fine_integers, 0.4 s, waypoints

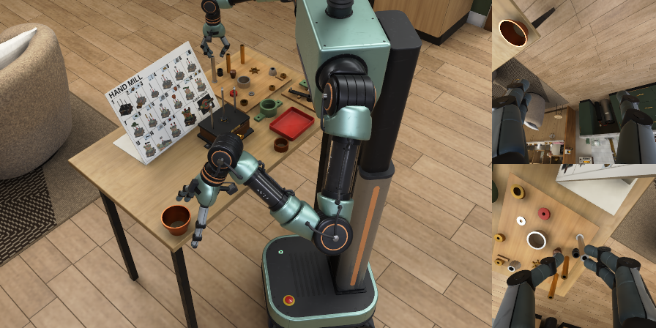R 361 -647 171, 0 -3 -100, 96 -27 0, 30, tips 0 -24 146, 12 23 146, -12 23 146. L 469 332 351, 44 8 -89, -18 98 0, 126, tips 0 75 145, 12 -74 147, -12 -74 147. Base. Camera 379 1127 1382, -5 -68 -73, -100 9 -2
36120,-64726,17063,24833,18905,-323,2986,0,-2403,14562,1151,2320,14641,-1152,2266,14649,46880,33164,35137,-2358,26654,620,12610,0,7514,14545,1151,-7408,14653,-1152,-7408,14653,0,0,0

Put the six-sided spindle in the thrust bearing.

37076,-66802,16529,26293,17210,-81,2982,0,-2408,14569,1152,2289,14632,-1151,2302,14643,46884,33178,35126,-2361,26651,618,12610,0,7515,14544,1151,-7410,14652,-1152,-7410,14652,2,1,2
